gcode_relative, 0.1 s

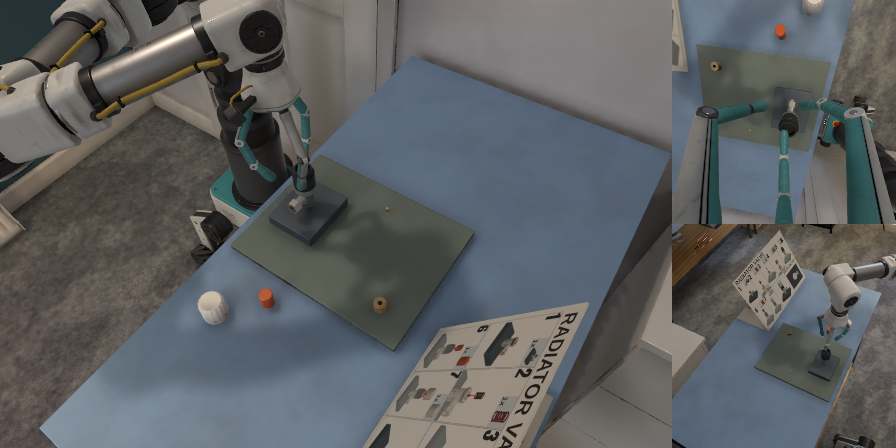R 417 -281 170, 11 -4 -99, -91 40 -12, 52, tips 0 -33 199, 28 16 199, -28 16 199. Base. Camera 817 -673 779, -37 46 -81, 82 57 -5

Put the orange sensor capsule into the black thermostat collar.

G91 G1 X4.5 Y-24.6 Z-6.0 A-3.1 B0.0 C7.9 S52.1
